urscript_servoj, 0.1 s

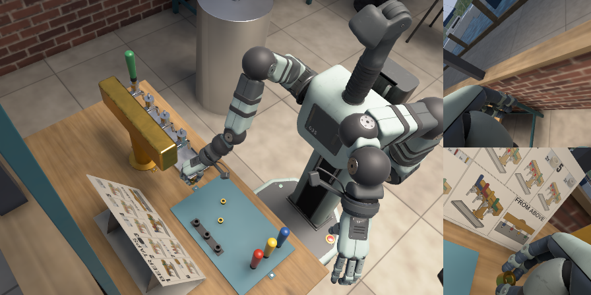R joints 136 -6 13 118 27 13 37, 505 -189 140, 1 1 -100, 90 -44 0, 12, tips 13 25 104, 21 48 106, 5 50 105, -8 35 50. L joints 166 4 17 71 74 -48 -13, 498 303 542, 1 0 -100, -66 -75 0, 81, tips 13 10 103, 18 -89 104, 3 -89 105, -11 -90 102. Torso joints 689. Base. Camera 862 337 1237, -39 -43 -81, -80 60 7
servoj([2.3656, -0.1028, 0.2276, 2.0570, 0.4763, 0.2212, 0.6526]) # right
rq_move(218) # right
set_thumb([0.013, 0.025, 0.104]) # right
set_index([0.021, 0.048, 0.106]) # right
set_middle([0.005, 0.050, 0.105]) # right
set_ring([-0.008, 0.035, 0.050]) # right
servoj([2.8919, 0.0734, 0.2886, 1.2348, 1.2834, -0.8317, -0.2328]) # left
rq_move(0) # left
set_thumb([0.013, 0.010, 0.103]) # left
set_index([0.018, -0.089, 0.104]) # left
set_middle([0.003, -0.089, 0.105]) # left
set_ring([-0.011, -0.090, 0.102]) # left
set_torso([0.689])
set_base([0.000, 0.000, 0.0000])

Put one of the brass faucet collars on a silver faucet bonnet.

servoj([2.5551, -0.0476, 0.2313, 2.2127, 0.4532, 0.1995, 0.5965]) # right
rq_move(255) # right
set_thumb([0.014, 0.031, 0.102]) # right
set_index([0.020, 0.045, 0.104]) # right
set_middle([0.005, 0.048, 0.104]) # right
set_base([0.000, 0.000, -0.0002])
